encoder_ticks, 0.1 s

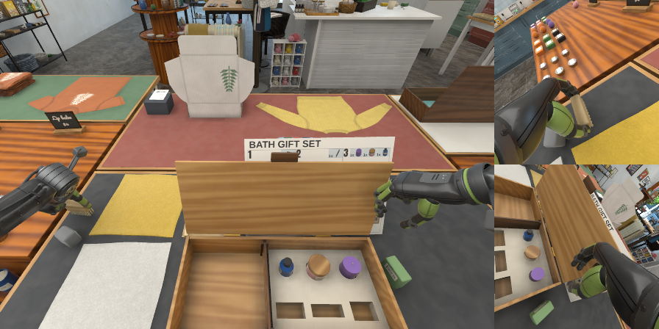R joints 84 91 -83 123 99 -54 -15, 382 -310 232, 1 1 -100, 71 70 1, 30, tips 15 24 124, 24 70 126, 6 69 125, -10 40 66, -21 39 59. L joints 47 59 -57 76 31 -75 109, 537 534 69, 23 -3 -97, -12 -99 0, 64, tips 15 -7 125, 24 -86 125, 7 -87 125, -10 -42 56, -22 -41 51. Torso joints 467. Base. Head 0 43. Camera 106 0 641, 73 0 -68, 0 -100 0
3003,3079,1098,3450,3177,1438,1876,30,15,24,124,24,70,126,6,69,125,-10,40,66,-21,39,59,2584,2717,1403,2915,2406,1190,3288,64,15,-7,125,24,-86,125,7,-87,125,-10,-42,56,-22,-41,51,467,0,0,2048,2048,2537

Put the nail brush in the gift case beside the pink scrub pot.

3003,3079,1098,3451,3177,1438,1876,31,15,23,125,24,70,126,6,69,125,-10,40,66,-21,40,59,2602,2756,1423,2992,2432,1143,3258,50,16,-33,122,23,-74,125,6,-72,122,-10,-42,56,-21,-41,51,467,0,0,2048,2048,2536
